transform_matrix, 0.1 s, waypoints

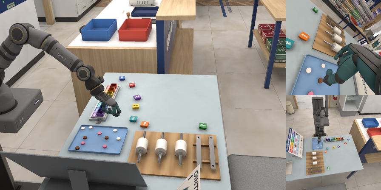R 609 -33 948, 0 0 -100, 90 -44 0, 20, tips 13 17 91, 14 62 91, 5 36 62. Base. Camera 939 -1057 1682, -15 84 -51, 99 15 -5
matrix: 0.436 0.900 -0.002 0.609 0.900 -0.436 -0.002 -0.033 -0.003 -0.002 -1.000 0.948; gripper: 0.020; thumb: 0.013 0.017 0.091; index: 0.014 0.062 0.091; middle: 0.005 0.036 0.062
base: 0.000 0.000 0.000

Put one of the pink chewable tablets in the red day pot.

matrix: 0.458 0.889 -0.003 0.598 0.889 -0.458 -0.004 -0.095 -0.005 0.000 -1.000 0.928; index: 0.013 0.062 0.092; middle: 0.005 0.036 0.063
base: -0.001 0.000 0.000
